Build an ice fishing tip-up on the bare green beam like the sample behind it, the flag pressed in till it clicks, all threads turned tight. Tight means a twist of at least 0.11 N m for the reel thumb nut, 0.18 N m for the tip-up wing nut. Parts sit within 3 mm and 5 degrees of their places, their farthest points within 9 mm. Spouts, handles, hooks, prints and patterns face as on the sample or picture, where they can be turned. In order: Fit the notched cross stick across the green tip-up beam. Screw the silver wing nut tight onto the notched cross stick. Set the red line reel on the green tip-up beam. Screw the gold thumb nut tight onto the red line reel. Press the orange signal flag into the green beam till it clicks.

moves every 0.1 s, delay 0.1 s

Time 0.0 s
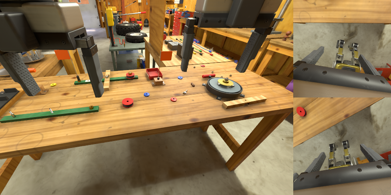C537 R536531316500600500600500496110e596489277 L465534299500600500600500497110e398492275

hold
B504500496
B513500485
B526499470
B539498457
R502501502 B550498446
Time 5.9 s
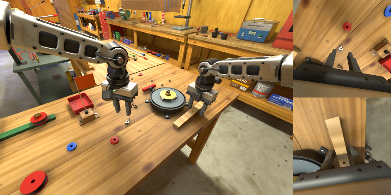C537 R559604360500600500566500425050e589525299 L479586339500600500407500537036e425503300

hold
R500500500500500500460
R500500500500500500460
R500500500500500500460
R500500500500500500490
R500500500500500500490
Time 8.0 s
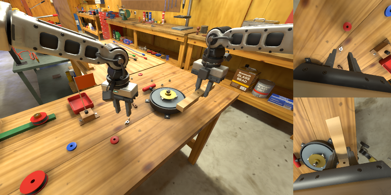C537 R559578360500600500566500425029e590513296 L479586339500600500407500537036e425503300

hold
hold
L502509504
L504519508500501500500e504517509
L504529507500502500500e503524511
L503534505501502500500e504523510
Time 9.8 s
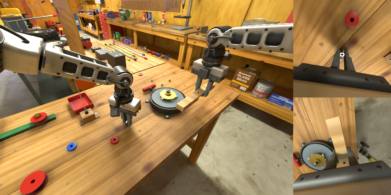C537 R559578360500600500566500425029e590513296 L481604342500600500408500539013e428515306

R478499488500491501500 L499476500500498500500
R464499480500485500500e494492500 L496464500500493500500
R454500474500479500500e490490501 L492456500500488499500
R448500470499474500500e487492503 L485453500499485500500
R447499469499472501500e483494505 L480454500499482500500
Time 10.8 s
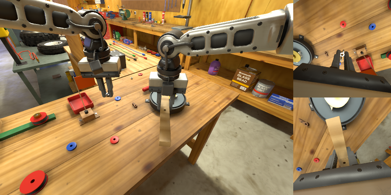C537 R514578335500600500600500495029e575507299 L465565342501600501400501494013e415496292

R446500469500472501500 L464465501500481501500
R447499470500475500500 L465465501500482500500
R451499472500480500500 L466467500500484500500
R462500479500488501500 L472473500500488500500
R474500485500495501500e477499498 L481480500500492500500
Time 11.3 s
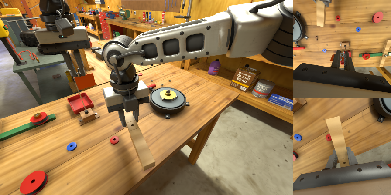C537 R483578317500600500589500545029e551509302 L444544342501600501409501458013e404493281

R487500492 L491490501500496501500
L497497500
hold
hold
hold
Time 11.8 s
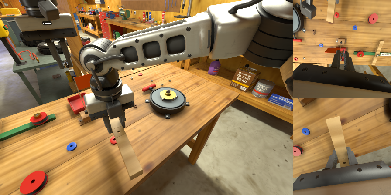C537 R478578314499600500588500547029e548508301 L441540342500600500412500453013e403492280

B499500495
B499500486
B500500475
L501500501 B501500466
B500500457
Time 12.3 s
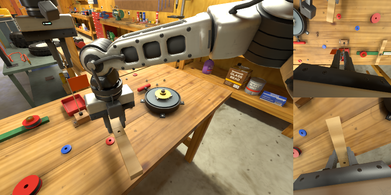C537 R478578314499600500588500547029e547508302 L441540342500600501412500453013e403492279

L501500500 B500500448
B500500441
L501500501 B500500435
R501500500 L501500501 B500500429
R501499500500500499500 B500500425
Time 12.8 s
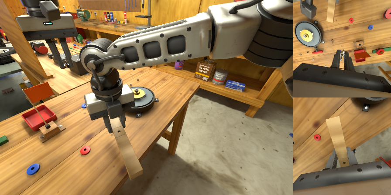C537 R478578314499600500588501547029e546508303 L441541342500600500412500453013e402492278

B500500423
R500500500 B500500421
B500500421
B500500422
B500500425
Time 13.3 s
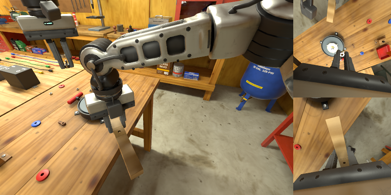C537 R479578314500600500588500547029e546508303 L441541342500600500412500453013e402492278

B500500428
B500500433
B500500439
B500500447
B500500455
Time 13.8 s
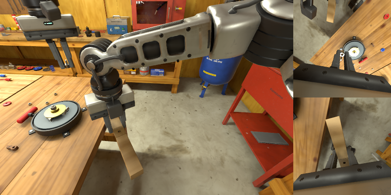C537 R479578314500600500588500547029e546508302 L441541342500600500412500453013e403492279

L499500500 B500500464
R499500500 B500500473
L499500499 B500500483
R499499499 L498500499 B500500492
R499499499 B496500499
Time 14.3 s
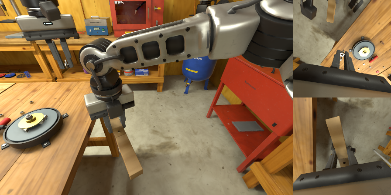C537 R478578314500600500588500547029e547508301 L441541342500600500412500453013e403492280

B489500501
B480500500
B472500500
B464500500
B457500500
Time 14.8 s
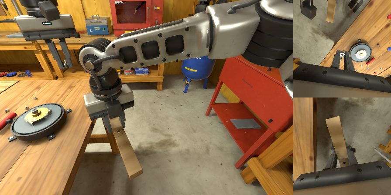C537 R478578314500600500588500547029e548508303 L440541342500600500412500453013e403492282

B451500500
B445500500
B440500500
B436500500
B433500500
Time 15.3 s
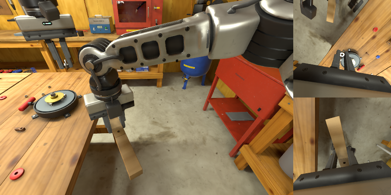C537 R478578314500600500588500547029e548508305 L441541342500600500412500453013e404492284

B432500500
B431500500
B431500500
R500500500 B432500500
B434500500
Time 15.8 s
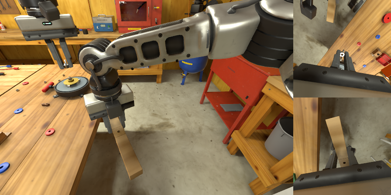C537 R478578314500600500588500547029e548508305 L441541342500600501412500453013e404492284

B437500500
B441500500
B447500500
B453500500
B459500500
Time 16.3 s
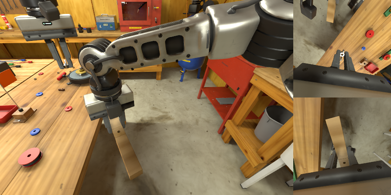C537 R478578314500600500588500547029e548508304 L441540342500600501412500453013e404492283

B466500500
B475500500
B483500500
B491500500
B497500502
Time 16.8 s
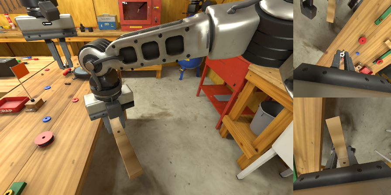C537 R478578314500600500588500547029e548508302 L441540342500600501412500453013e403492281

B500500508
B501500517
B500500526
L499500499 B500500535
B499500543
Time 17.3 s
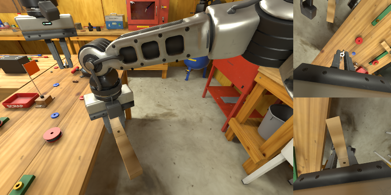C537 R478578314500600500588500547029e549508301 L440541342500600500412500453013e404492282

R499500500 B499500550
B500500556
R499500499500499500500 B500500562
L499500500 B500500568
B500500573
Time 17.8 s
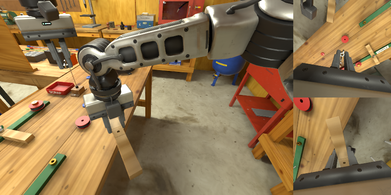C537 R478578314500600500588500548029e549508300 L440541342500600500412500453013e405492283

B500500576
R500499500 B500500578
B500500580
B500500581
B500500581
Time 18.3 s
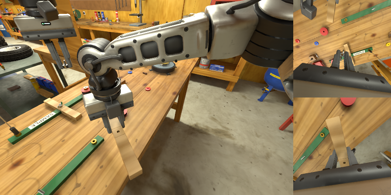C537 R478578314500600500588500548029e547508301 L440541342500600501412500453013e403493280

B500500579
B500500576
B500500573
B500500569
B500500564
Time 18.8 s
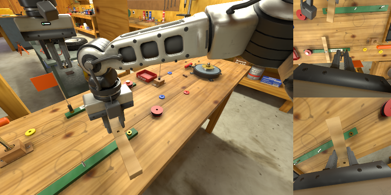C537 R478578314500600500588500548029e549508300 L440541342500600501412500453013e405493283

B500500558
B500500552
R501500500 L501500500 B500500544
B500500536
B500500528
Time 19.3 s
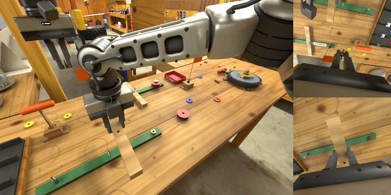C537 R478578314500600500588500548029e549508301 L440541342500600501412500453013e404493282

L501500500 B500500520
B500500511
R501500500 L501500501
hold
hold
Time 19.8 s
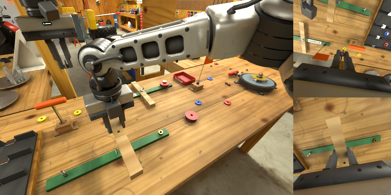C537 R478578314500600500588500548029e548508301 L441541342500600500412500453013e403492280

hold
hold
R500509499500501500500
R500519498500502500500
R499524498
R499521499
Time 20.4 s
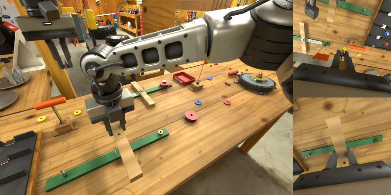C537 R478582314500600500589500546029e547510302 L441541342500600501412500453013e403493281

R500513499
hold
hold
hold
R493501500
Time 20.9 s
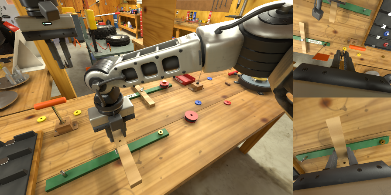C537 R478588313500600500589500546029e546513303 L441541342500600501412500453013e403492281

R486505500
R487511499
R493515500
R497518500
R499519500
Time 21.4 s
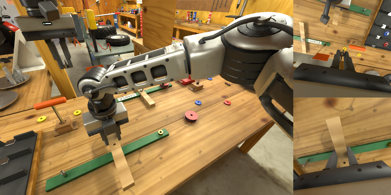C537 R473594313500600500589500546029e541516303 L441541342500600501412500453013e403492280

R500518500
R500516500
R500509500
hold
hold
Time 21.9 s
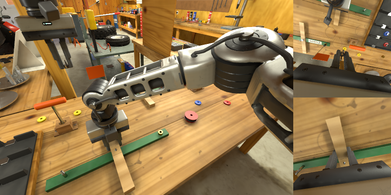C537 R473601313500600500589500546029e540521304 L441541342500600501412500453013e403492281

hold
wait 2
R500503500
R500506500
R500506500
R500504500500500500515
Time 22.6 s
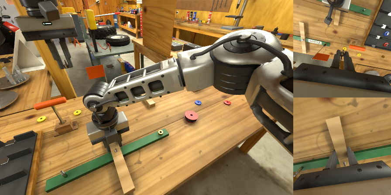C537 R473603313500600500589500546029e540522304 L441541342500600501412500453013e403493280

hold
hold
hold
R500498500
R500489500
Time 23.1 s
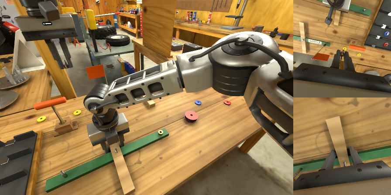C537 R473604313500600500589500546044e540523304 L441541342500600501412500453013e403492281

R501477501500501500500e504485498 L501501499
R506465503500504500500e509477497 L506507494
R512458505500508500534e516475497 L513514487
R524464511500512500500e526478498 L520521480
R536474517500514500500e534482498 L525527475
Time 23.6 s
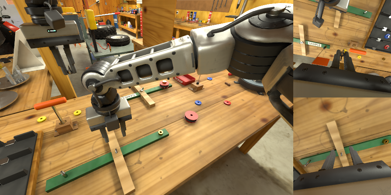C537 R477587315500600500592500538058e544514303 L445545338500600501412500453013e403493280

R543483520499516500500 L528531473
R546490521499517500500 L528531472
R547496522500518500500 L528531471
R546498522500519500500 L529532471499501500500
R546499522500519499500 L528532472
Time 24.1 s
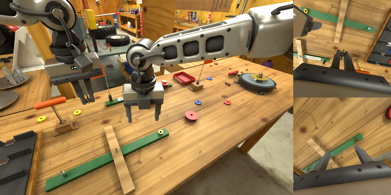C537 R501580326499600500600501507078e565508301 L460562323500600501412500453013e402493280

R547500522500519499500e530497492 L528532473
R547501522500519500500e528497491 L527533474
R546501522500518500500e527501492 L525532475500500499500
R546501522500518500500 L519527481
R546503521500517499500 L512521487
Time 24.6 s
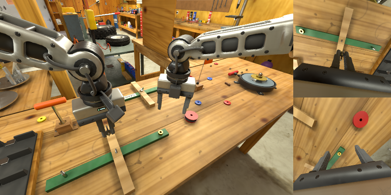C537 R529581340499600500595501468078e585508296 L475581308500600500411500454013e413494289

R546506521500516499500 L506512494
R543508520500514500500
R533511516500511500500 L500500500
R521514510500507499500
R509510504500504499500
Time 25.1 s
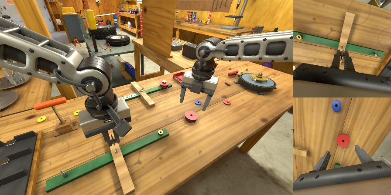C537 R548585349500600499585500448078e592513294 L476584306500600500411500454013e415495291

R502503501
R500500500
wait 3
L500500501
hold
L500500501
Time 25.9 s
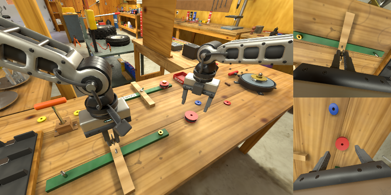C537 R550587349500600500584500446078e593514294 L476584307500600500411500454013e415495291

hold
hold
L500509499e505501502
Re499497499 L500518499
L500521499e503513510
L500522499e499519512
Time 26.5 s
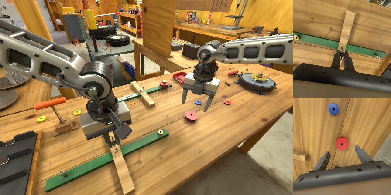C537 R550587349500600500584500446078e592513294 L476588307500600500411500454013e417495292

L500521500e500517510
L500518500e500515508
L500511500e499510505
Le499505502
hold
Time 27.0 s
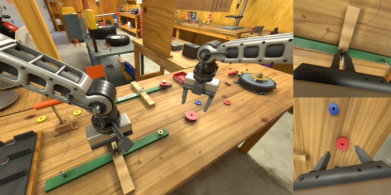C537 R550587349500600500584500446078e592513294 L476597306500600500411500454013e417503297

hold
L500501501500525500500
L500501501500549500500
L500501501500558500500
L500501501500559500500e497506501
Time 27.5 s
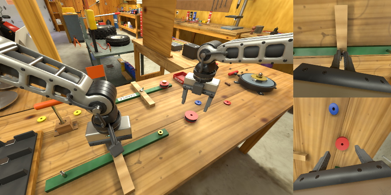C537 R550587349500600500584500446078e592513294 L476597306500600500401500488013e415505297

L500501501500559500500
L501501501500559500500
L501501501500559500500e498506502
L500501501500560500500
L500501500500560500500e499505501
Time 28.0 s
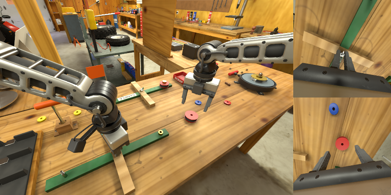C537 R550586349500600500584500446078e592513294 L477597307500600500444500583013e414509298

L500501500500559500500
L501501500499559500500
L501501500499559500500e499504501
L501501500500559500500
L500501500500560500500
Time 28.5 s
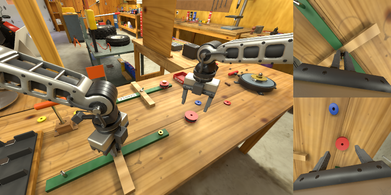C537 R550587349500600500584500446078e592513294 L477598307500600500549500587013e412512298

L500501500499560500500e497503500
L500501500499559500500
L500501500500559500500
L500501500500559500500e500504501
L500501500499559500500
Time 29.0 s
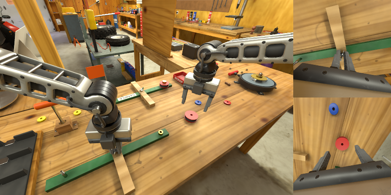C537 R550586349500600500584500446078e592513294 L477597307500600500600500494013e411514299

L500501500499559500500e498501500
L500501500500559500500
L500501500500555500500
L500501500500534500500
L500501500500512500500
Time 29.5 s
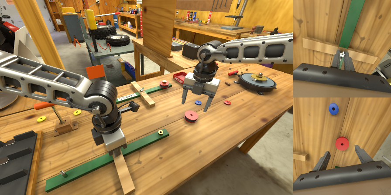C537 R550587349500600500584500446078e592513294 L477598307500600500541500409013e410516299

hold
hold
L500501500500500500537
hold
hold
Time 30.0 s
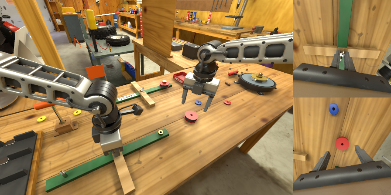C537 R550587349500600500584500446078e592513294 L477598307500600500531500405030e410516299

hold
L500500500500495500500
L500500500500475500500e501496500
L500500500500455500500
L500500500500445500500
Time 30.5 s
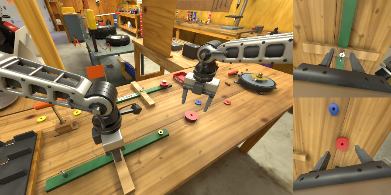C537 R550587349500600500584500446078e592513294 L477598306500600500546500411050e411516299

L500500500500443500500e501496499
L500500500500443500500
L500500500500443500500
L500500500500442500500e502496500
L500500500500442500500
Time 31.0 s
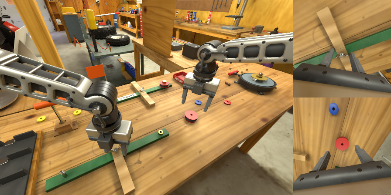C537 R550586349500600500584500446078e592513294 L477598306500600500600500497050e411514299

L500500500500443500500e503496500
L500500500500447500460
L500500501500467500460
L500500500500488500460
L500500500500498500482
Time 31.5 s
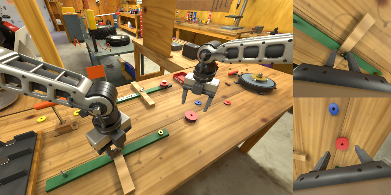C537 R550587349500600500584500446078e592513294 L477598307500600500562500578018e412513299

L500500500500504500500
L500500500500525500500
L500500500500547500500e499501500
L500500500500556500500
L500500500500558500500
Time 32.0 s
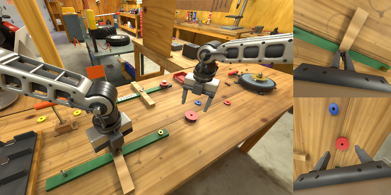C537 R550587349500600500584500446078e592513294 L477598307500600500590500543013e412513299

L500500500500558499500e499504500
L500500500500558500500
L500500500500558500500
L500500500500558500500e499502500
L500500500500559500500
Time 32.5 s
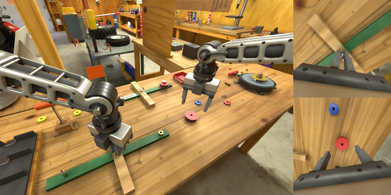C537 R550587349500600500584500446078e592513294 L477598307500600500586500449013e411515299

L500500500500555500500
L500500500499534500500
hold
L500500500500502500500
hold
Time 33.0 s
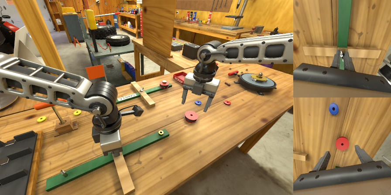C537 R550587349500600500584500446078e592513294 L477598307500600500528500404013e410517299

L500500500500500500537
hold
hold
hold
L500501500500496500500e502497500
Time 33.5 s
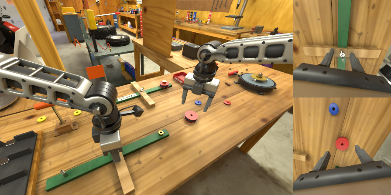C537 R550587349500600500584500446078e592513294 L477598307500600500528500404050e410517299

L500501500500475500500e502496500
L500500500500453500500
L500499500500444500500
L500500500500442500500e501495499
L500500500500441500500
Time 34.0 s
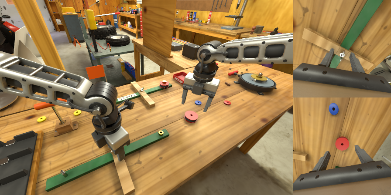C537 R550587349500600500584500446078e592513294 L477598307500600500583500444050e411515299

L500500500500442500500
L500500500500442500500e502496500
L500500500500442500500
L501500500500441500500
L500500500500441500500e504497500
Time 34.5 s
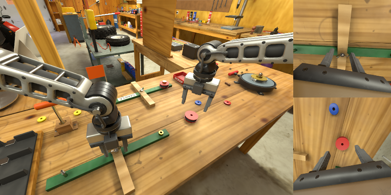C537 R550587349500600500584500446078e592513294 L477598307500600500592500539050e412513299

L500500500500442500500
L500500500500442500500
L500500500500442500500e503494499
L500500500500442500500
L500499500500441501500
